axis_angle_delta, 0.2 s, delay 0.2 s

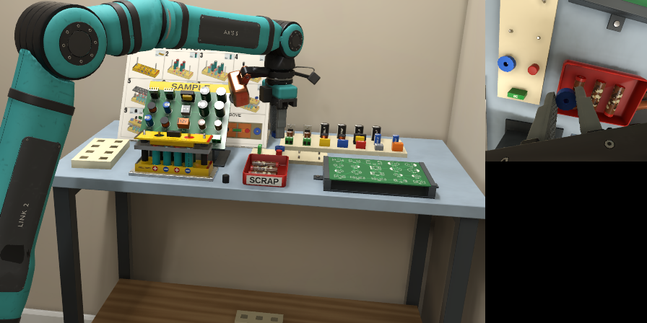R 648 -484 944, 1 -1 -100, -90 -43 0, 24. Camera -696 -525 1312, 94 9 -32, 10 -99 3

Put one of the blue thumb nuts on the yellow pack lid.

position: -3.9 10.1 2.5; rotation: 0.07 0.04 1.00 6.4; gripper: 0.0
